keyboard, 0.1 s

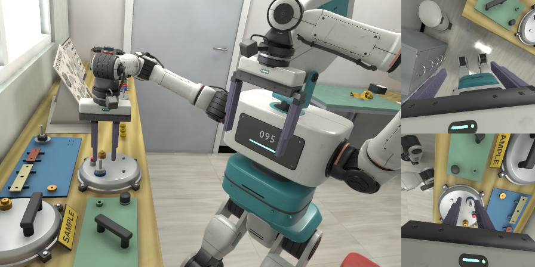R -208 447 722, 0 100 -1, -96 0 -29, 38. L 161 257 578, 0 100 0, -74 0 67, 128. Base. Camera 1360, 7 42 91, 99 -16 0

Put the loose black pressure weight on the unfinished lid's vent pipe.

R> d11 f4 s9 q4 z6
